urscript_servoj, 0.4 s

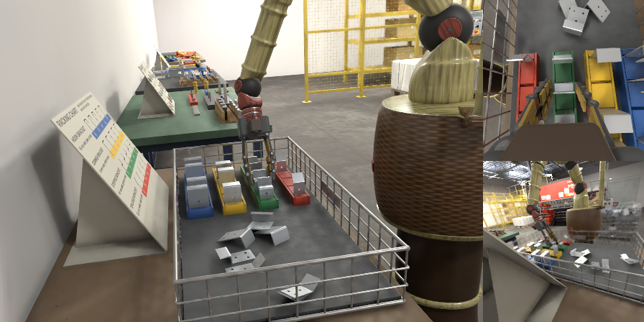R joints 1 31 39 87 39 42 -148, 523 109 76, -19 42 -89, 92 40 0, 51. Torso joints 289. Base. Camera 264 1210 500, 26 -91 -31, -97 -25 -6
servoj([0.0171, 0.5461, 0.6721, 1.5236, 0.6796, 0.7327, -2.5897])
rq_move(156)
set_torso([0.289])
set_base([0.000, 0.000, 0.0000])

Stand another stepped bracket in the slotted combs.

servoj([-0.0567, 0.4949, 0.6738, 1.5818, 0.5927, 0.5967, -2.4646])
rq_move(240)
set_base([0.000, 0.000, -0.0001])
